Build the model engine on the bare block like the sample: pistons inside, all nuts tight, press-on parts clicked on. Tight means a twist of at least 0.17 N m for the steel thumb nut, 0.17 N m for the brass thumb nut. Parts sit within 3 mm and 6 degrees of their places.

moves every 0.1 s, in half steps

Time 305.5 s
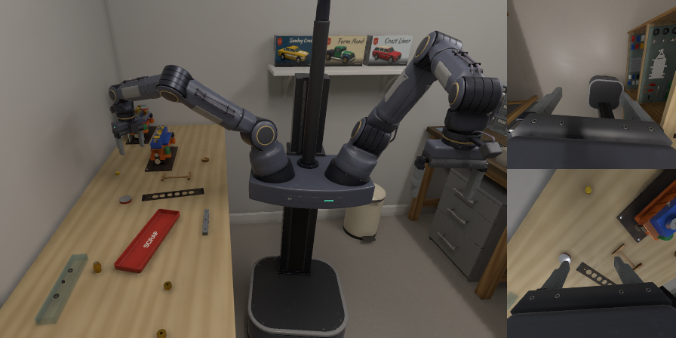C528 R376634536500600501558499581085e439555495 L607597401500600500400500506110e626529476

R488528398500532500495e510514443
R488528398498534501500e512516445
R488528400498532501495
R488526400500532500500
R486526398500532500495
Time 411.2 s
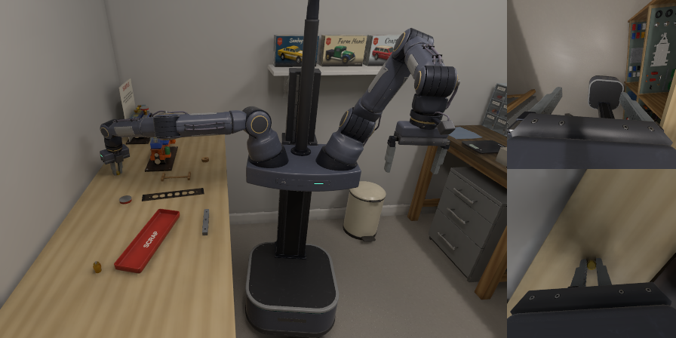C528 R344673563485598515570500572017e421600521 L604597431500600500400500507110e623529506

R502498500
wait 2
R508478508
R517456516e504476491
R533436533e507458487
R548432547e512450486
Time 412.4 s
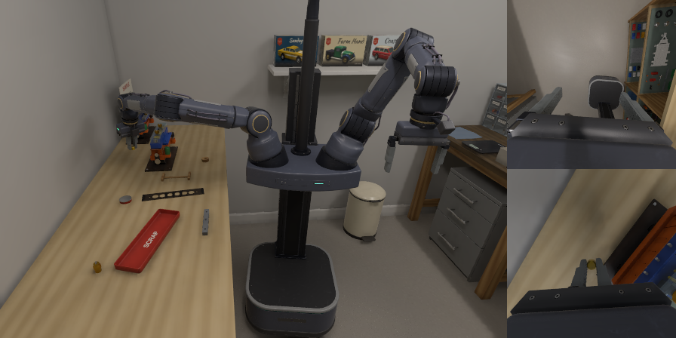C528 R361647581485598515570500572016e426579518 L604597431500600500400500507110e623529506

R557428553e513450514
R556428555e512452517
R559432560e511456523
R563446563e510462525
R565462563e508468527
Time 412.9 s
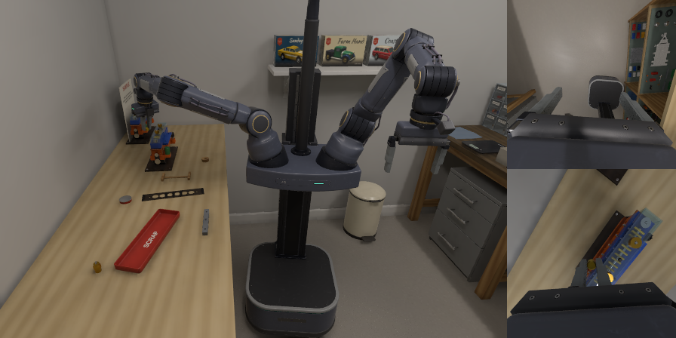C528 R376630596485598514570500572016e429567523 L604597431500600500400500507110e623529506

R556478555e504478524
R541488541
R521494522
R508496508
hold
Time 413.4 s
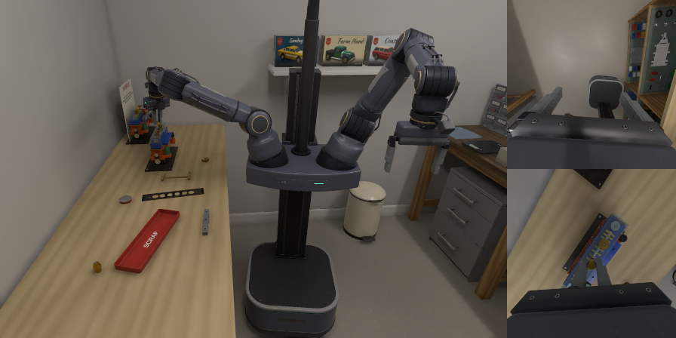C528 R385627604485598515570500572016e430563527 L604597431500600500400500507110e623529506

hold
R501514502
R501528502
R501530502
R501524502
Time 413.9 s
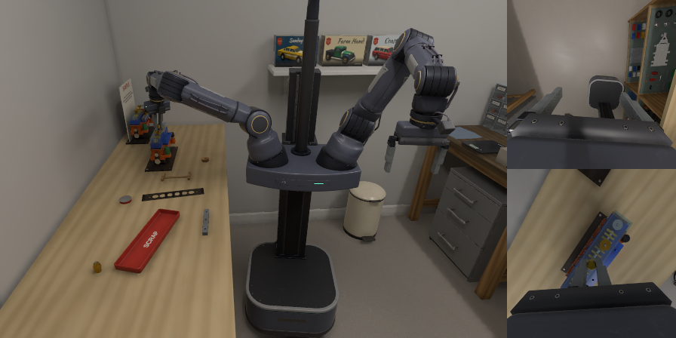C528 R385632604485598515570500572016e429565527 L604597431500600500400500507110e623529506

R503518503
R503514503
R502508500
hold
hold
R502508500
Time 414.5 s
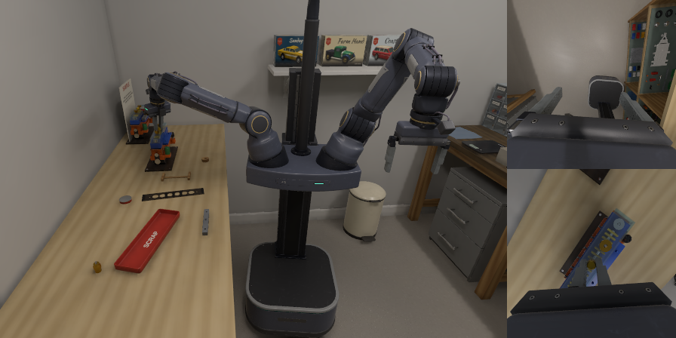C528 R385634605485598515570500572016e428566527 L604597431500600500400500507110e623529506

R502516500
R502522500e492516498
R502526500
R502528500
hold
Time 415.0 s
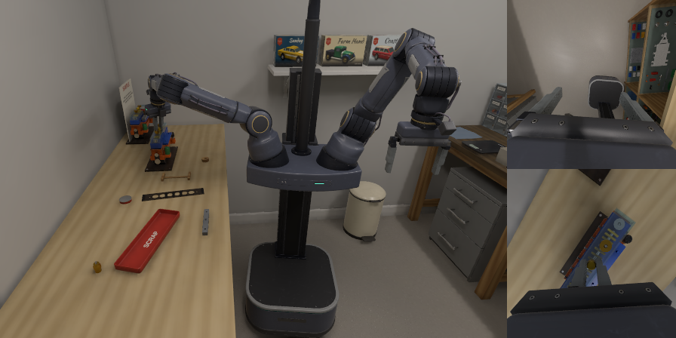C528 R385635605484597515570500572017e428567527 L604597431500600500400500507110e623529506

hold
hold
R502512500
R502502500
R504500501
R504500501498500500510
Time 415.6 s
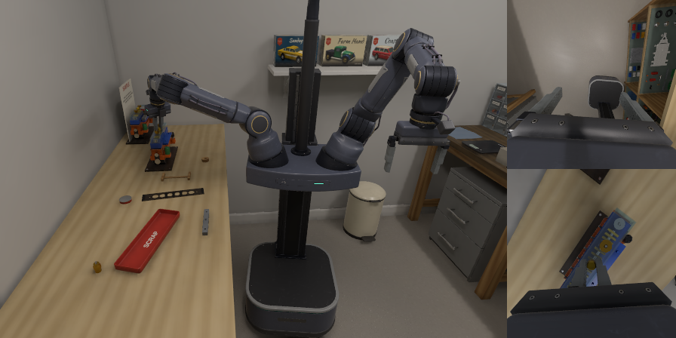C528 R385635605485598515570500572016e428567527 L604597431500600500400500507110e623529506

R504498501498500500509
hold
hold
R502496500
R503474497
R510456486500498500500
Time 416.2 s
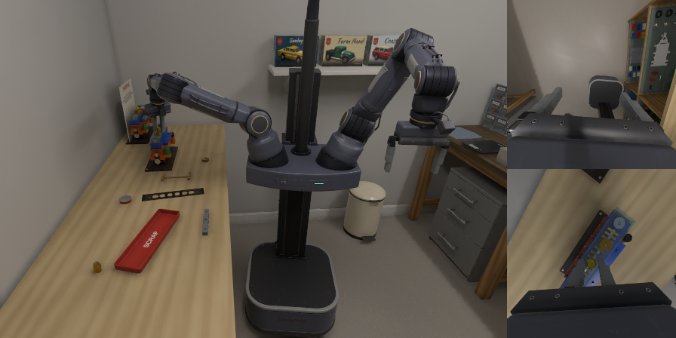C528 R385633604485598514570500572025e429566527 L603597431500600500400500507110e623529506

R530464454498492500500e531466458
R546486421499486498495e546464433
R554504406499482496500e554466423
R557514403497480495500e558472426
R557518405497480495500e560478426
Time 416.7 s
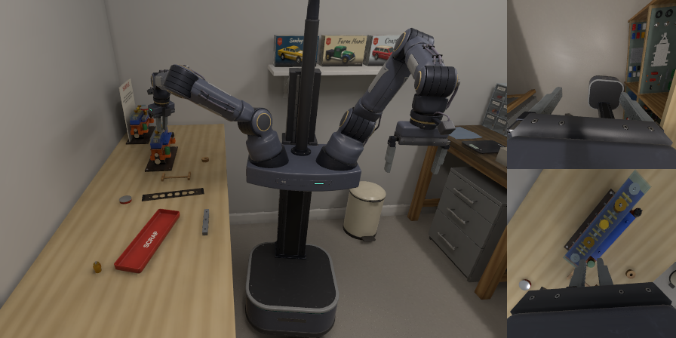C528 R396630585486598511560500580020e441557511 L604597431500600500400500507110e623529506

R557520403497480495500e563484427
R557520405497482495500e567488430
R556520407497482495500e568494432
R557520405500482494500e574500434
R557520403500480494500e580502435
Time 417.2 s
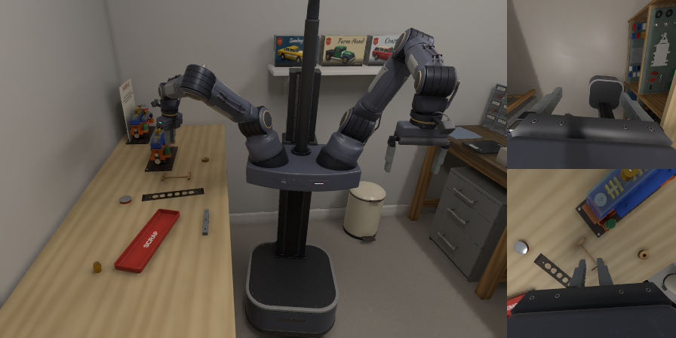C528 R411635559488599508545499589020e459554493 L604597431500600500400500507110e623529506

R557520403497480495500e583506440
R557520405497482495500
R554520406497482495500
R554520406497482495500
R557520403497482495500e598518461
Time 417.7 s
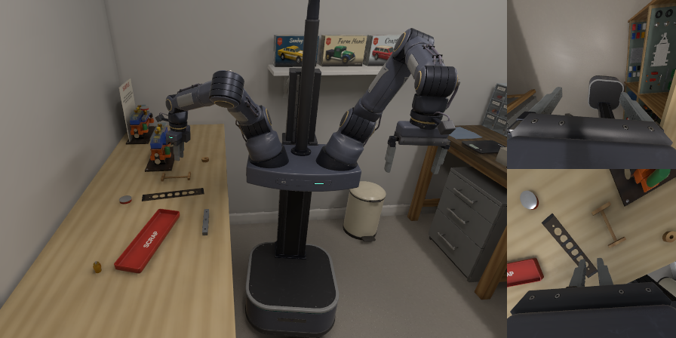C528 R425641533491599505529498596020e483556479 L604597431500600500400500507110e623529506

R557520405498482493500e597522466
R557520405498480493500e599520475
R555520404497480495500e599518483
R555520404497482495500
R554520406497482495500
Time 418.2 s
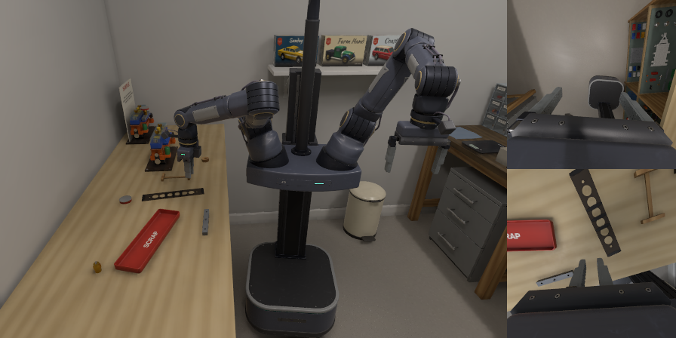C528 R440646508495600502513498599020e509561474 L604597431500600500400500507110e623529506

R555518404497482495500e586518503
R555518404499482496500e581522506
R554520406499482496500e570522509
R554520408497482495500e561518511
R543514426497484495500e543514509
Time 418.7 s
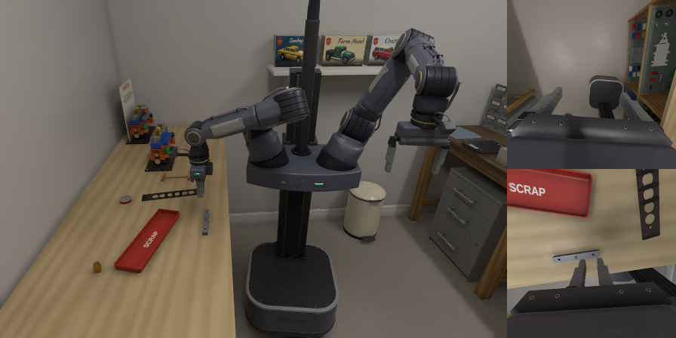C528 R455652483498600501496499600020e529566476 L604597431500600500400500507110e623529506

R531510448497490497500e528510505
R517506473499494498500
hold
hold
hold
